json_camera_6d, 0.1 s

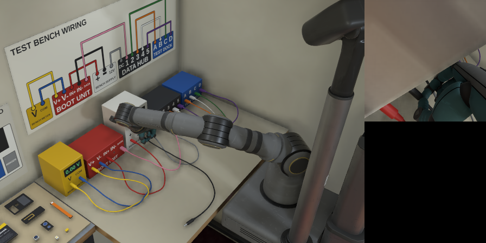R -124 73 1487, -3 79 62, 65 -45 61, 0, tips 14 34 90, 16 45 92, 6 37 53. Base. Camera 995, 2 -80 -61
{"arm": {"position": [-0.124, 0.073, 1.487], "rotation": [-0.763, -0.417, 0.494, 0.646, -0.454, 0.614], "gripper": 0.000, "thumb": [0.014, 0.034, 0.090], "index": [0.016, 0.045, 0.092], "middle": [0.006, 0.037, 0.053]}, "base": [0.000, 0.000, 0.000]}

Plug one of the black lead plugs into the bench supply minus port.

{"arm": {"position": [-0.129, 0.070, 1.489], "rotation": [-0.762, -0.417, 0.495, 0.647, -0.456, 0.611], "gripper": 0.000, "thumb": [0.019, 0.056, 0.074], "index": [0.021, 0.024, 0.074], "middle": [0.006, 0.038, 0.053]}, "base": [0.000, 0.000, 0.000]}
